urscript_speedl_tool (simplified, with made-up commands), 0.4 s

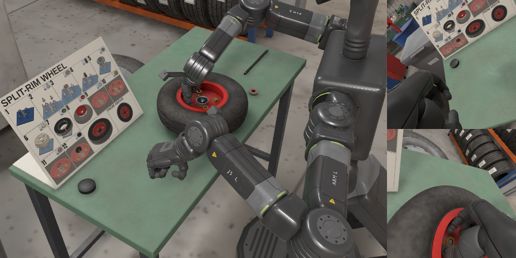R -24 858 1120, -1 100 -1, -22 0 98, 12, tips 12 26 125, 16 62 125, 6 44 74, -10 40 66, -21 39 60. L -65 771 697, -1 100 0, 92 1 -39, 9, tips 18 -30 106, 18 -65 108, 6 -43 74, -10 -40 66, -21 -39 59. Base. Camera 940, 0 66 75, 100 0 0

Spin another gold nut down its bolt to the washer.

right: speedl(in_tool([-0.027, -0.039, 0.002, 0.00, 0.00, 0.00]), a=5)
right: rq_move(237)
right: set_thumb([0.001, 0.001, -0.001])
right: set_index([0.000, 0.000, 0.000])
right: set_middle([0.000, 0.000, 0.000])
right: set_ring([0.000, 0.000, 0.000])
right: set_little([0.000, 0.000, 0.000])
left: speedl(in_tool([0.000, -0.004, 0.001, 0.00, 0.00, 0.00]), a=5)
left: rq_move(229)
left: set_thumb([0.000, 0.000, 0.000])
left: set_index([0.000, 0.000, 0.000])
left: set_middle([0.000, 0.000, 0.000])
left: set_ring([0.000, 0.000, 0.000])
left: set_little([0.000, 0.000, 0.000])
set_base([0.000, 0.000, 0.000])
